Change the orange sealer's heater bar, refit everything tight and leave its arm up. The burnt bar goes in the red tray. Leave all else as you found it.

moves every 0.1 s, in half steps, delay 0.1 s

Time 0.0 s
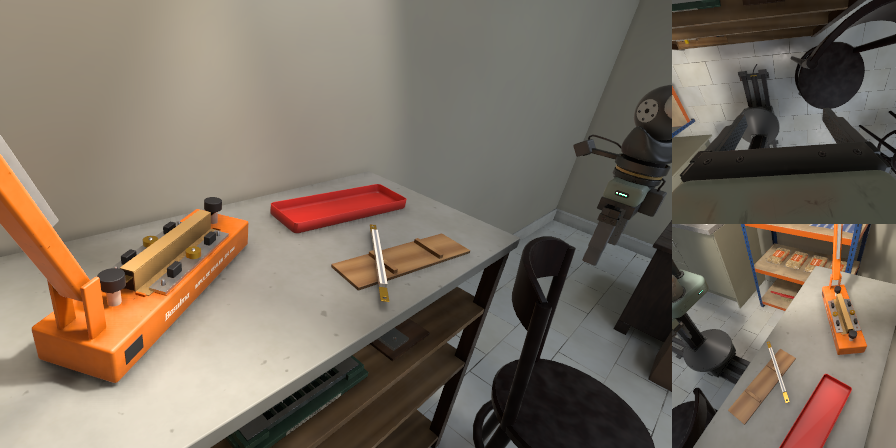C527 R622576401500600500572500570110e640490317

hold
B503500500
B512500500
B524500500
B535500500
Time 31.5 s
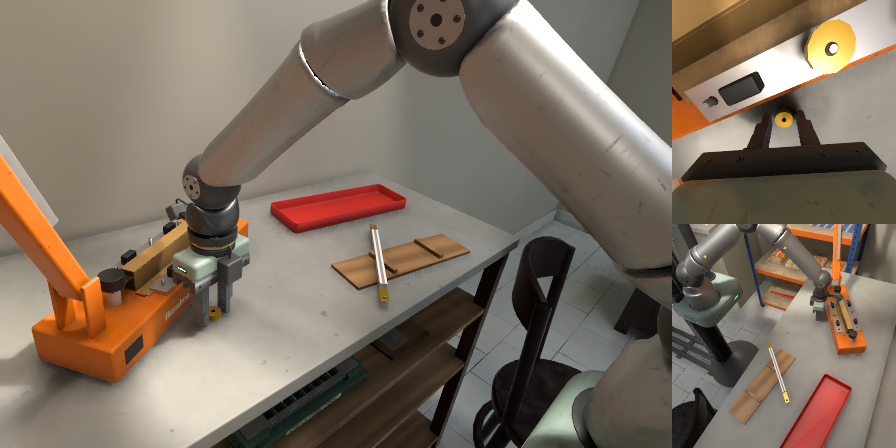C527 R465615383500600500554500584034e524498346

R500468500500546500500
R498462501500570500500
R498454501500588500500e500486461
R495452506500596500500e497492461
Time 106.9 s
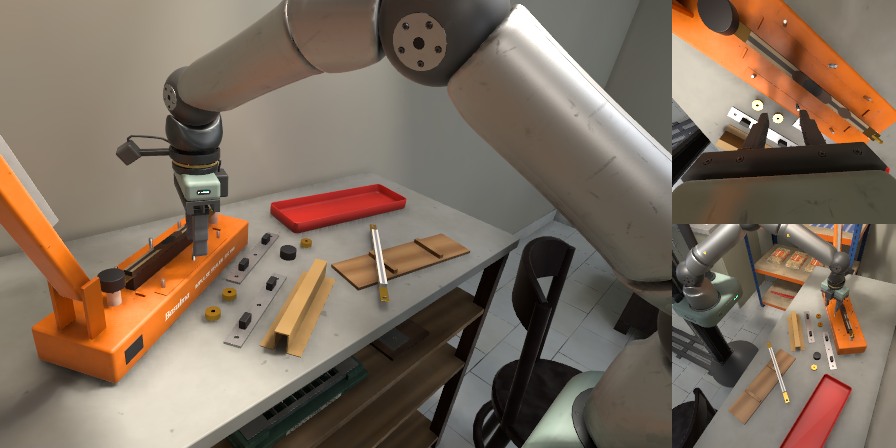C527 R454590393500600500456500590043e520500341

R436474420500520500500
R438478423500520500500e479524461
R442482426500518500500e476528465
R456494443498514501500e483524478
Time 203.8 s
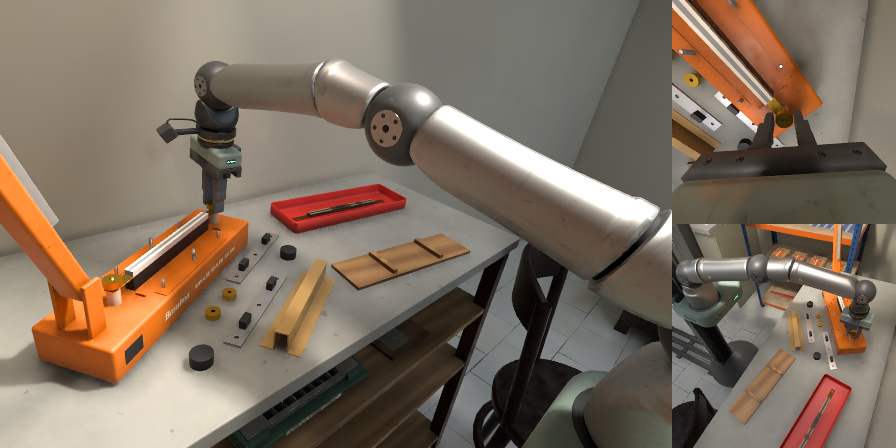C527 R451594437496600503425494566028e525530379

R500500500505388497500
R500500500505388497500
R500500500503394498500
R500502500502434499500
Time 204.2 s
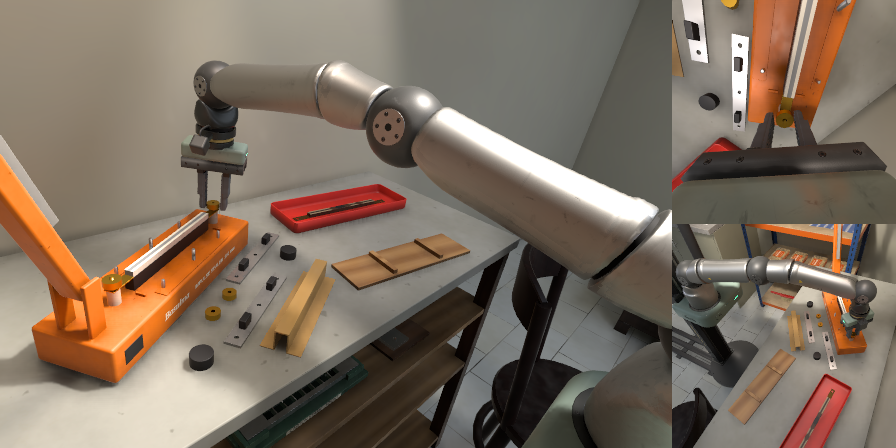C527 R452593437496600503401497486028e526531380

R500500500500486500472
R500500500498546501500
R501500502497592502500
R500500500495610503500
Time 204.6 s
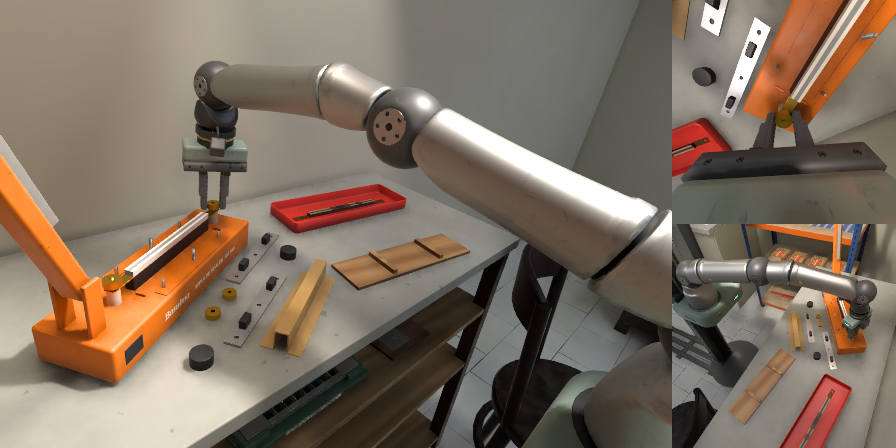C527 R451594436496600503404497473024e526531380

R500500500496614505500
R500500500496614505500
R501500502496614505500
R501500502496614505500
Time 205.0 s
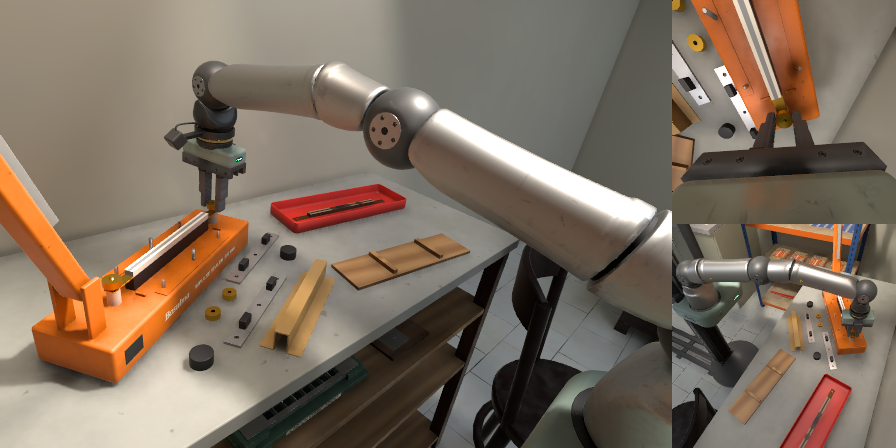C527 R451594436497600504411496545024e525531379

R501500502496616505500
R501500502496616505500
R501500502495614503500
R503500501495614503500
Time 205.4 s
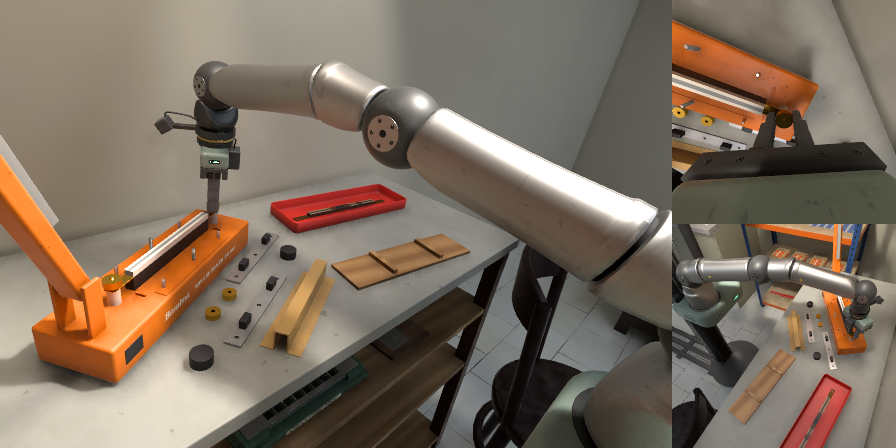C527 R451594436496600503488496599024e524530378

R502500499495614503500
R502500499495614503500
R502500499495614503500
R502500499493612504500
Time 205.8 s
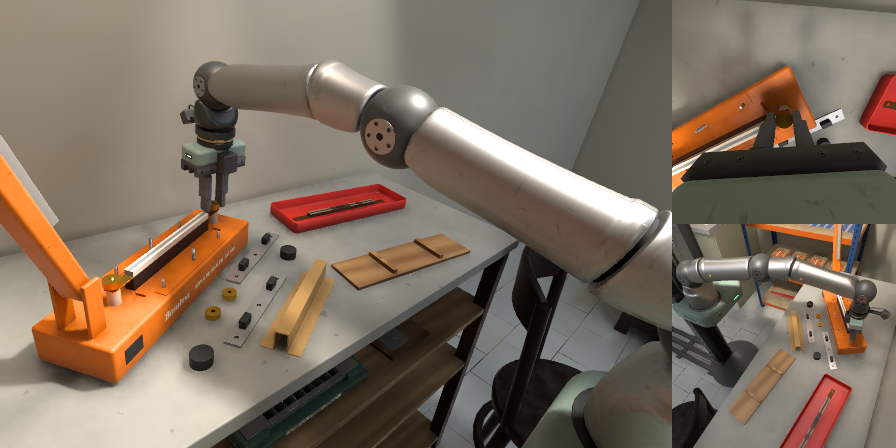C527 R451594437496600504568500573024e523530377

R500500500493612504500
R500502500495614506500
R500502500495614506500
R500500500495612506500
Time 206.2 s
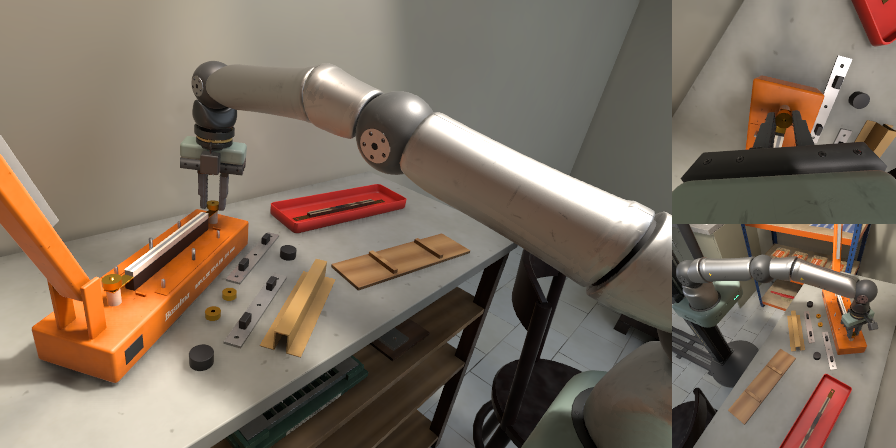C527 R451594437497600504600503495024e522531376

R500500500495612506500
R500500500496614505500
R500500500496614505500
R500500500496612505500
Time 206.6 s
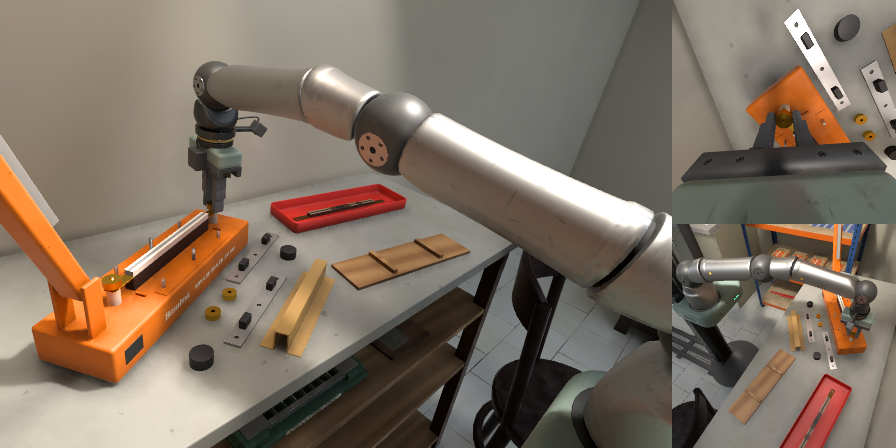C527 R451594437496600503560504420024e522532376

R500500500497604502500e494502487
R500500500498566501500
hold
hold
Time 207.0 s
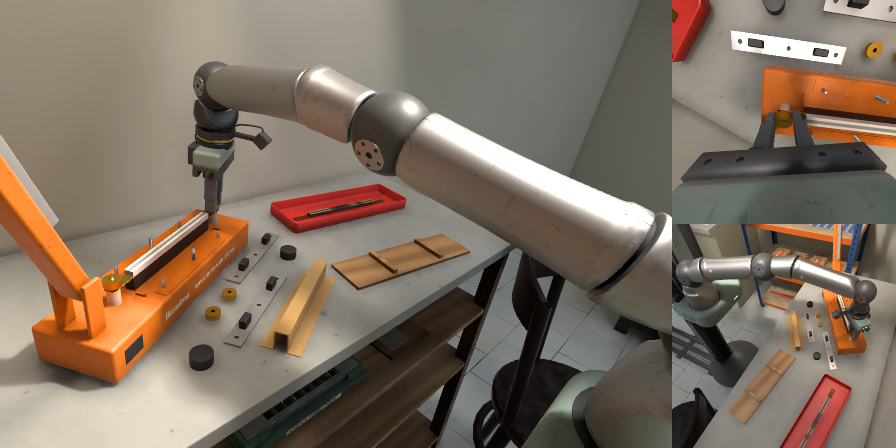C527 R451594436496600503496503400024e521531374

R500500500500500500500
hold
R500500500500492500510
R500500500502452499505
R500500500503408498500
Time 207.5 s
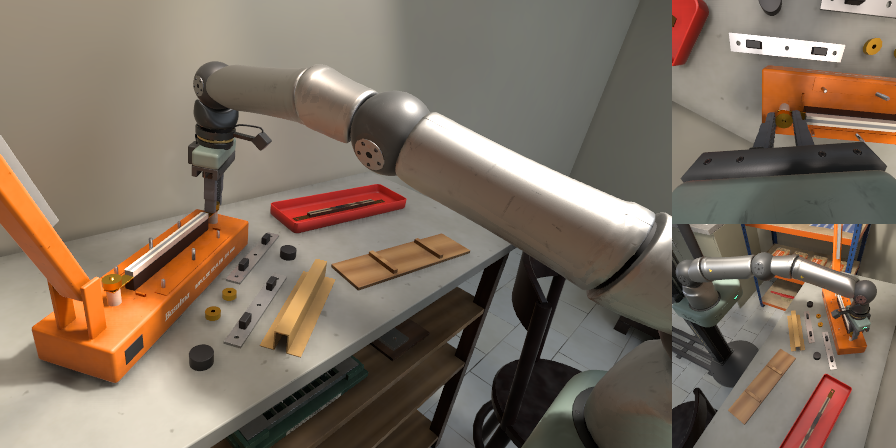C527 R451594436496600503495503400029e521531374

R500500500505390497500
R500500500505388497500
R500500500505388497500
R501500502505388497500
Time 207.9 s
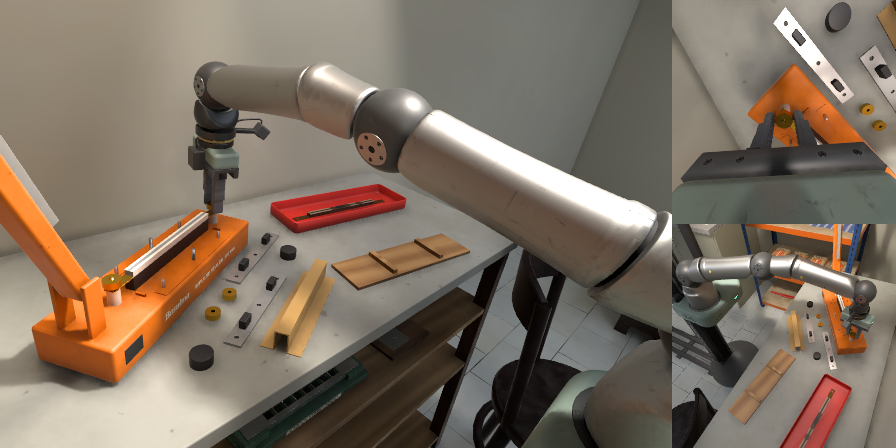C527 R451594436496600503566505425029e521531375

R500500500504388495500
R500500500504386495500
R500502500505386497500
R502498499505388497500
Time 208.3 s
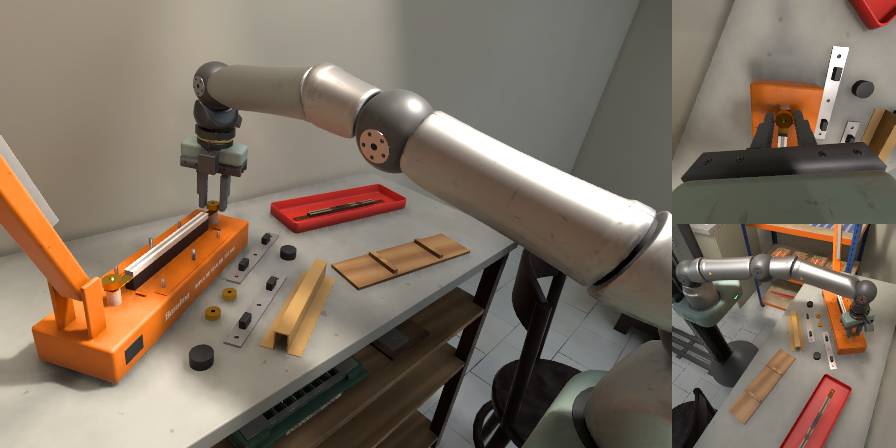C527 R451594437496600503600504502029e522531376

R500498500505388497500
R500502500504388495500
R500500500504388495500
R500500500505386497500
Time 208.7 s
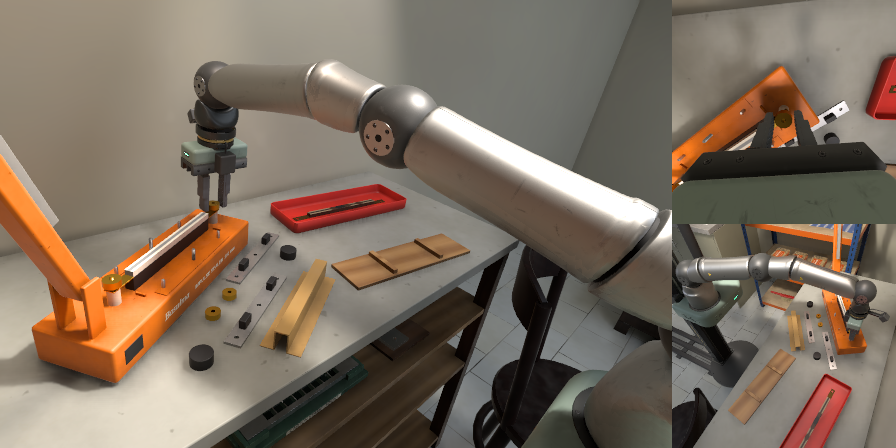C527 R452594437496600503563500577029e523530377

R500500500505386497500
R500500500505388497500
R500500500505388497500
R500498500505386497500
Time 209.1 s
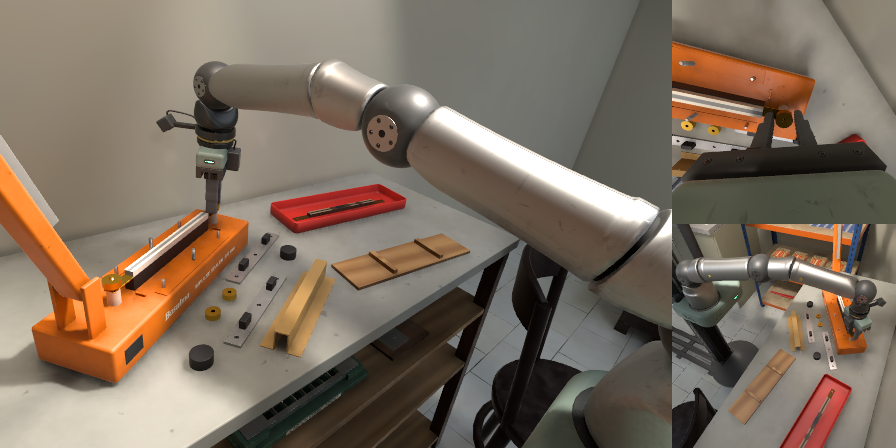C527 R451594437496600504482496598029e524530378

R500498500504386495500
R500500500504388495500
R500502500505388497500
R500500500503388498500
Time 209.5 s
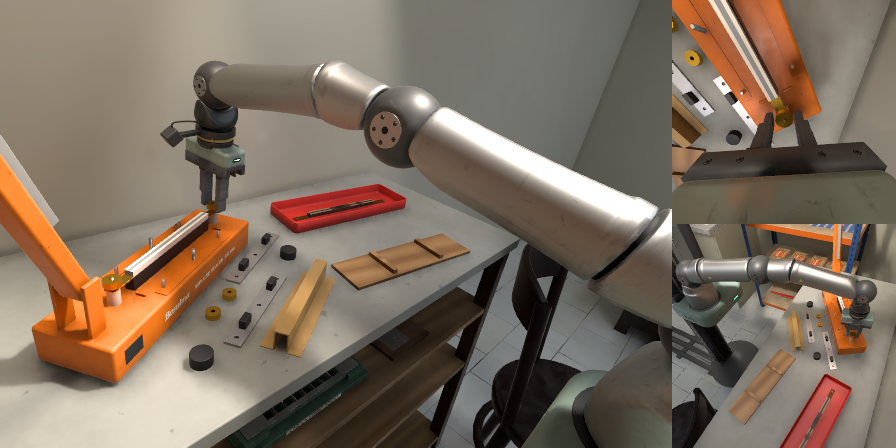C527 R452594437496600503413495549029e525530379

R500500500503388498500
R500500500505394497500
R500498500503436498500
R500500500500486500471
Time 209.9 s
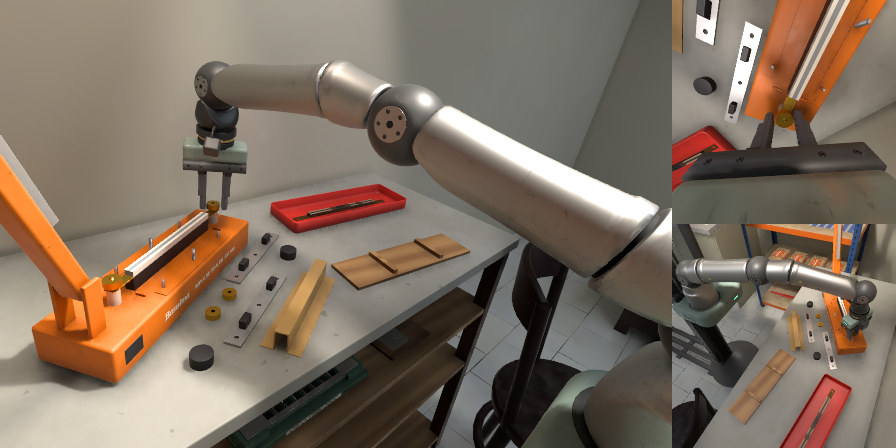C527 R452594437496600503406497467029e526530380

R500502500498544501500
R500500500497592502500
R500500500495610503500
R501500502496612505500
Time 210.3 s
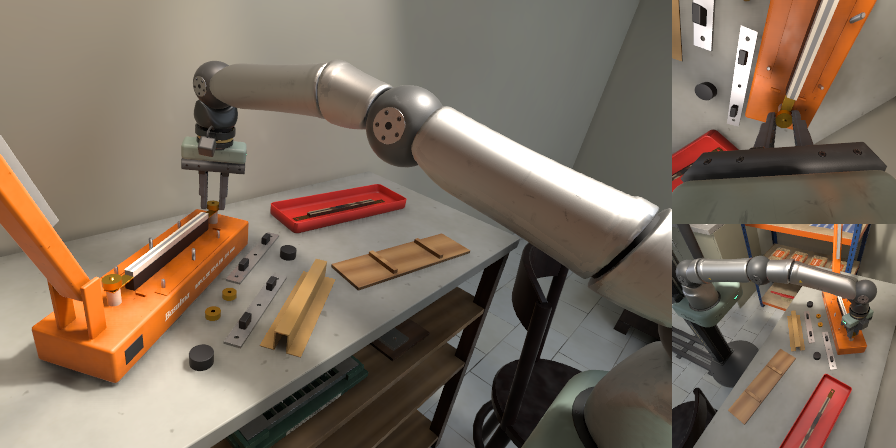C527 R451594436496600503402497482022e526530380

R501500502496614505500
R501500502495614506500
R501500502495614506500
R501500502496614505500
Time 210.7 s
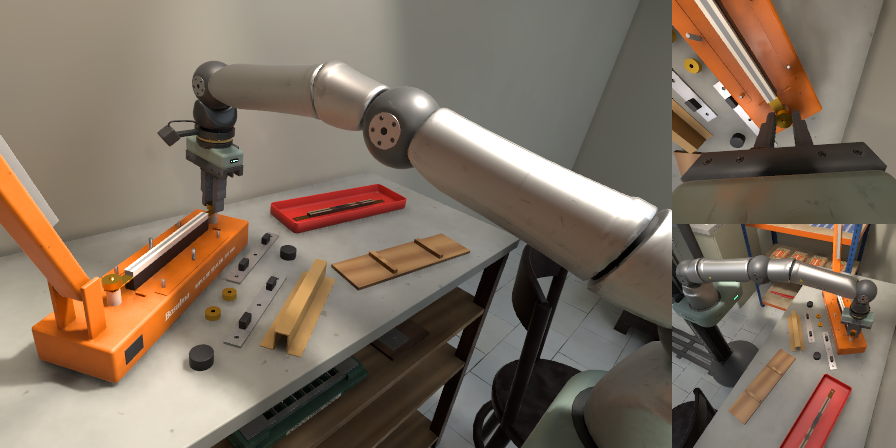C527 R451594436496600503430495572022e525530379

R501500502498612504500
R501500502495612503500
R503500501495614503500
R503500501495614503500
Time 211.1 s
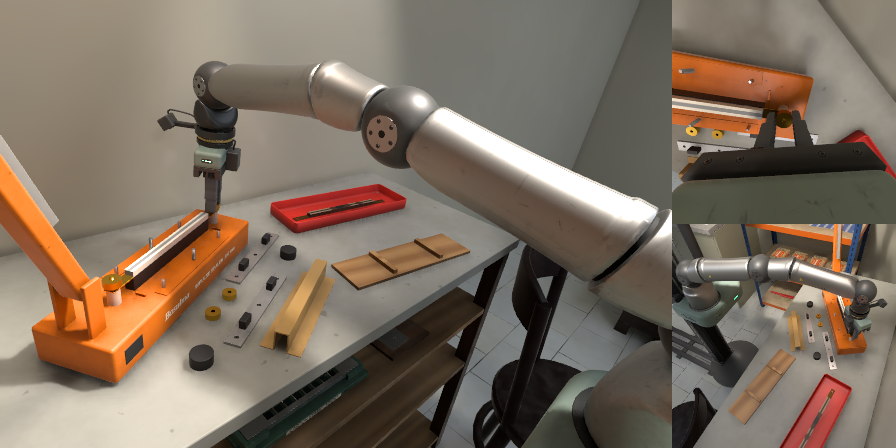C527 R451594437496600503510497599022e524531378

R502500499495614503500
R502500499495612503500
R502500499495612503500
R502500499493614504500
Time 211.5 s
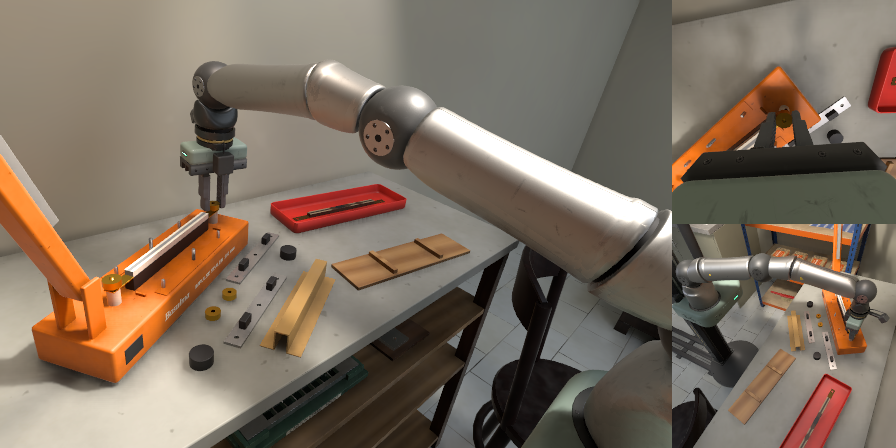C527 R451594437497600504582500557022e523530376

R500500500495614506500
R500500500495612506500
R500500500495612506500
R500500500495614506500
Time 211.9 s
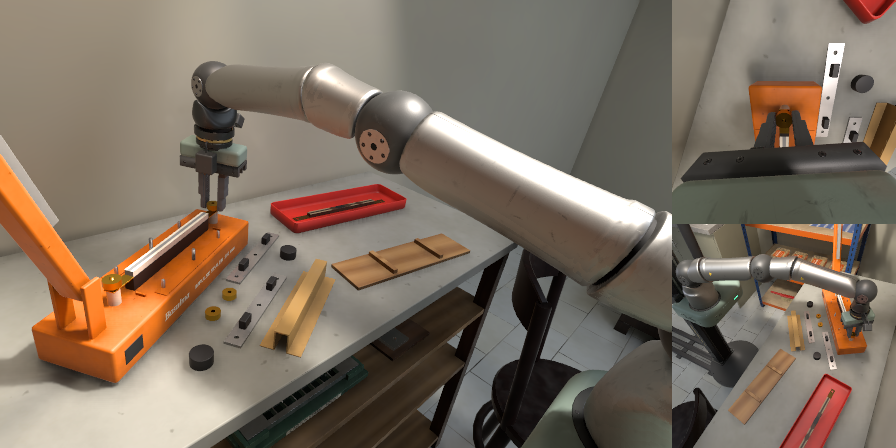C527 R451594437497600504596504474022e522532376

R500500500496612508500e493492490
R500500500497612507500
R500500500496614505500
R500500500496606505500
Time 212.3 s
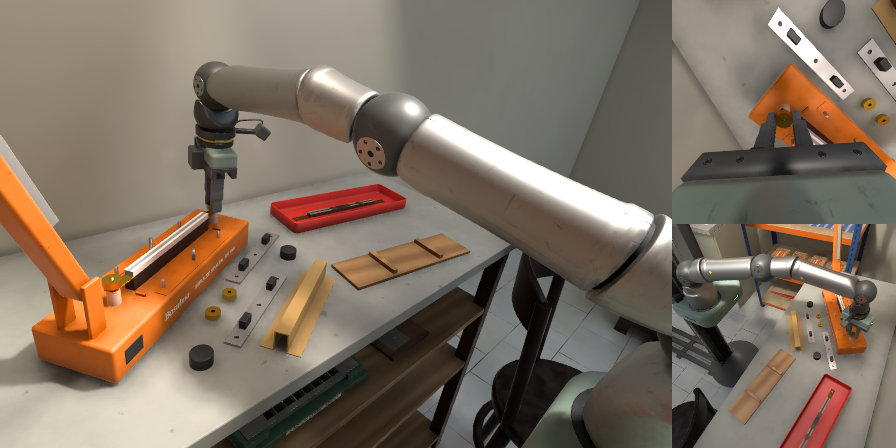C527 R451594437496600503552504415022e521532375

R500500500497566502500
hold
hold
hold
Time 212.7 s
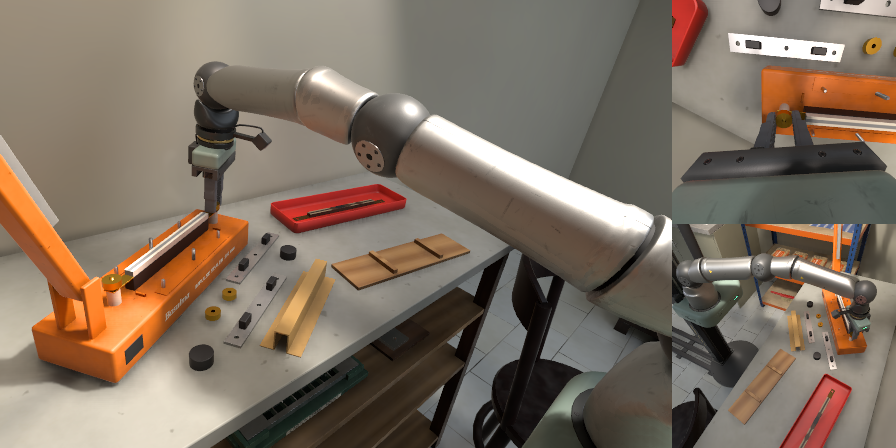C527 R451594436496600503492503400022e521532374

R500500500502452499510
R500500500505404497506
R500500500505388497500
R500500500505386497500
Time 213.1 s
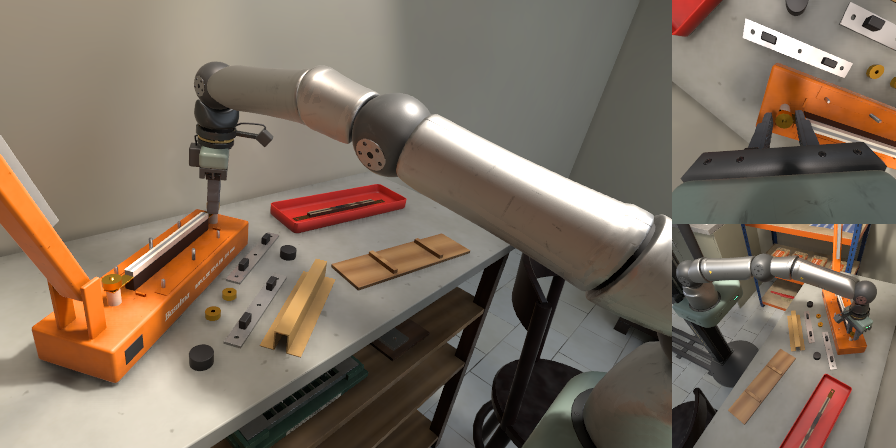C527 R452594437496600503528504404028e521532374

R500500500505386497500
R499498498505388497500
R500500500505388497500
R501500502505388497500
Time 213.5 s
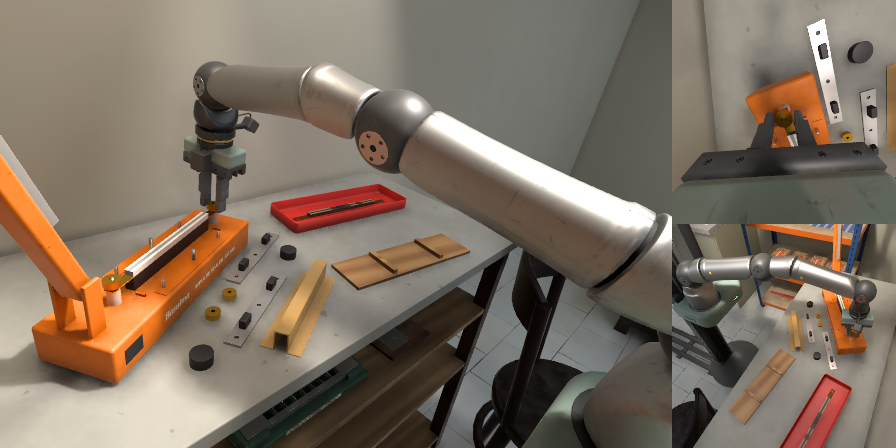C527 R451594436496600503591505460028e522531375

R501500502504386495500
R500500500504386495500
R500502500505388497500
R502500499505388497500
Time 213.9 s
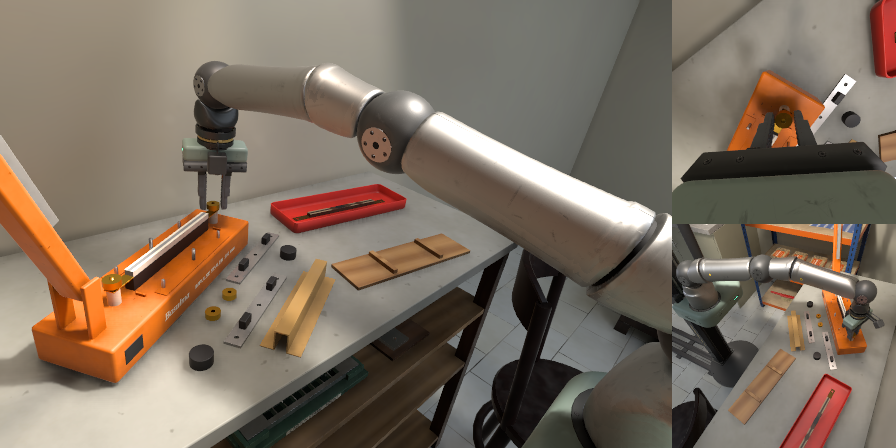C527 R451594437496600503590502544028e523532377

R500500500505388497500
R500500500505388497500
R500498500504388495500
R500498500504386495500
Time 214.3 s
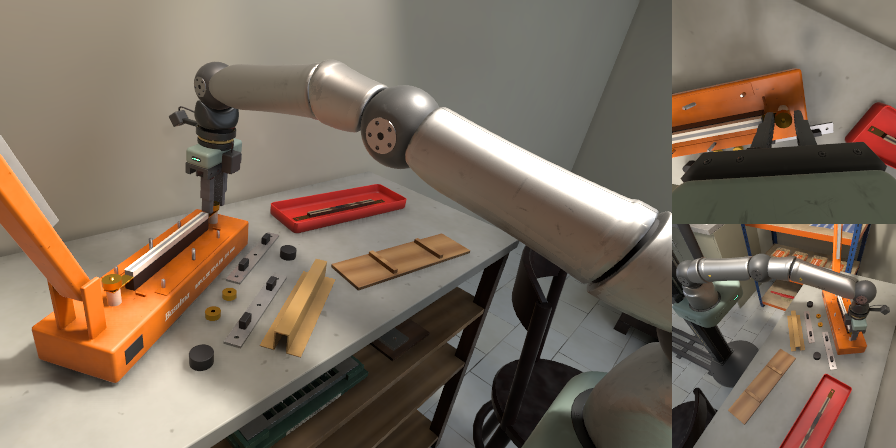C527 R452594437496600504525498597028e524530377

R500502500505386497500
R502500499505388497500
R500498500505388497500
R498500501505388497500
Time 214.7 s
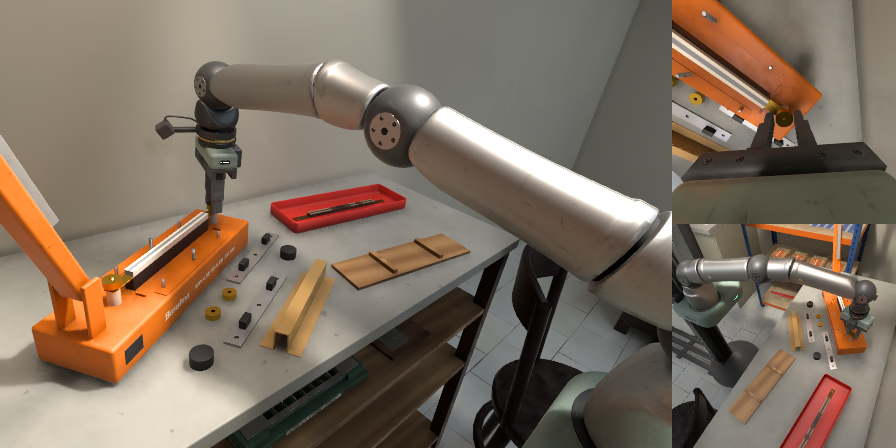C527 R452594437496600504442495581028e525530378

R500500500505388497500
R500500500505388497500
R500500500505388497500
R500500500502394496500
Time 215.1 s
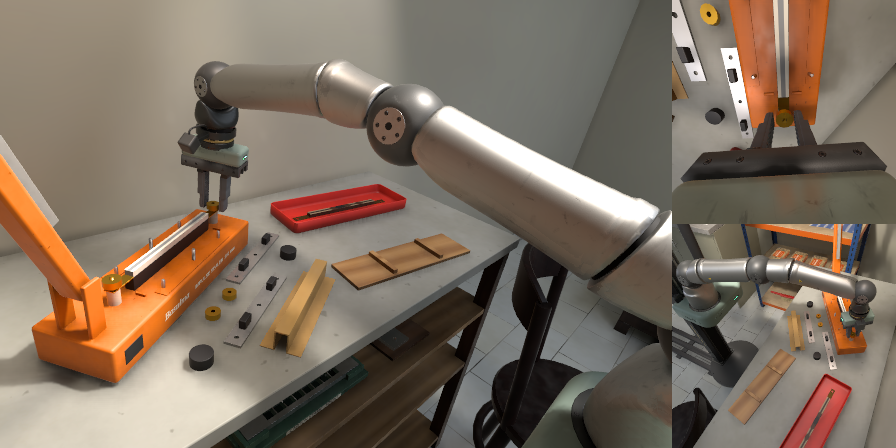C527 R452594437496600504400495508028e526530380

R500500500501434497500
R500502500502486499472
R499500498499546503500
R500500500498592504500
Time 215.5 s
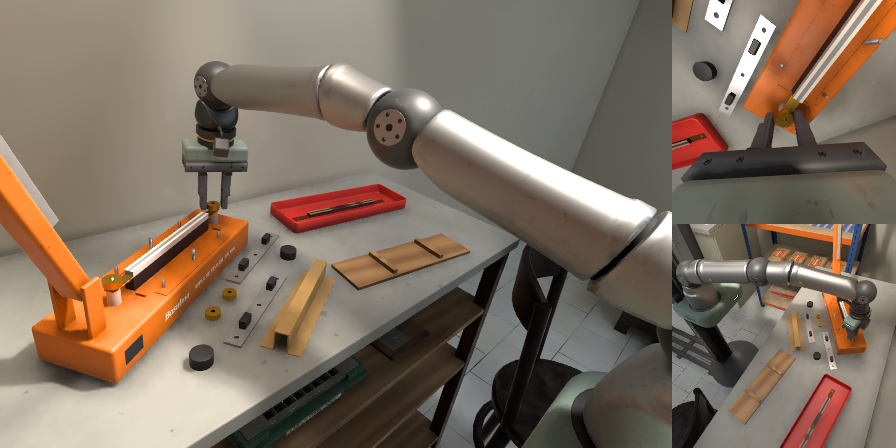C527 R452594437496600503408498460026e526531380

R500500500495612503500
R500500500493614504500
R500500500495614506500
R501500502496614505500
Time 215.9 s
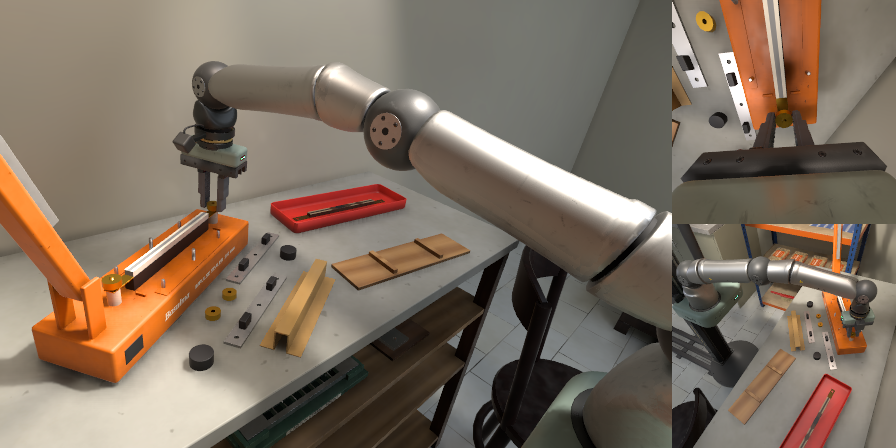C527 R451594436497600503407496536024e525531379

R501500502496614505500
R501500502496614505500
R500500500496616505500
R500500500495614503500
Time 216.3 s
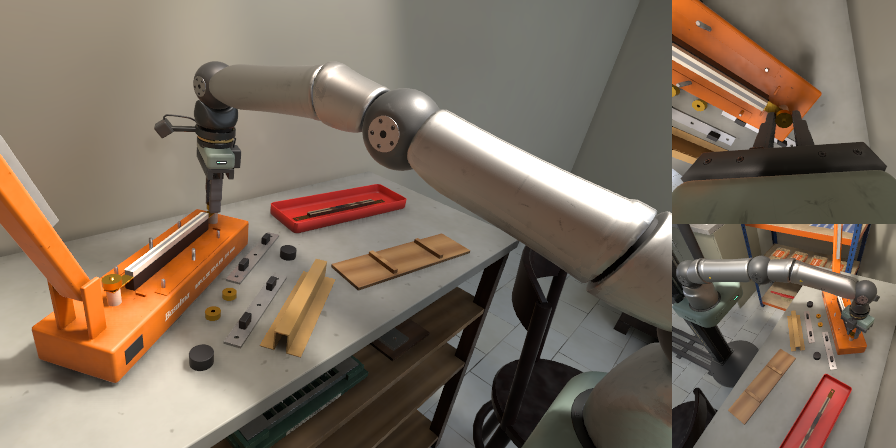C527 R451594436496600503468496595024e525531378

R500500500495614503500
R501500502495614503500
R500500500495614503500
R500500500495610503500
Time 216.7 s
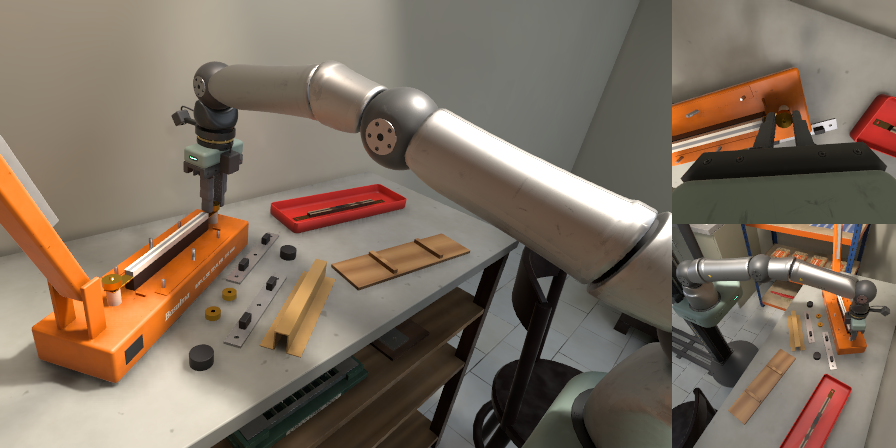C527 R451594437496600504552499585024e524531377

R500500500496592505500
R500500500496572505500
R500500500495564503500
R500500500495562503500
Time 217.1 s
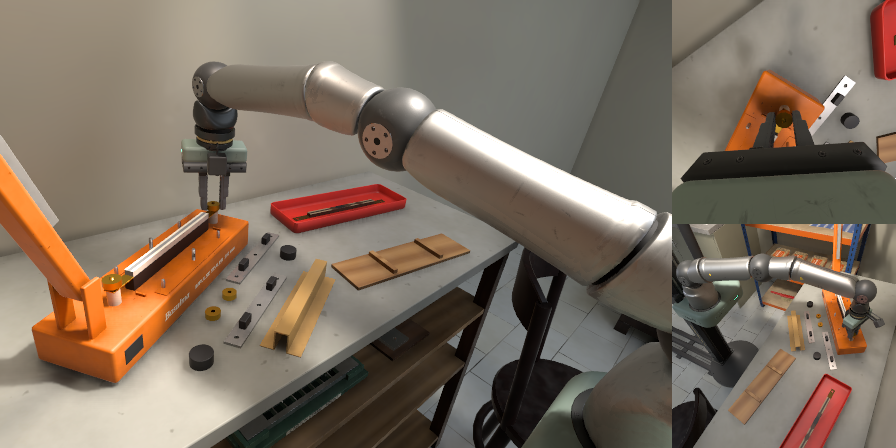C527 R451594437497600504595502530024e523531376

R500500500496562505500
R500500500498562504500e498490489
R500500500498562504500
R500498500498562504500
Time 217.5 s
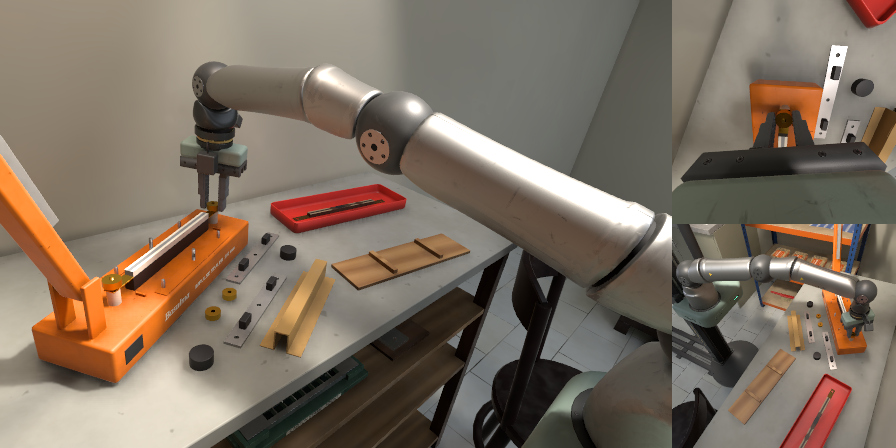C527 R451594436497600504599504484024e522532376

R501498502498564504500
R501498502498564504500
R501500502498562504500
R501500502497560502500
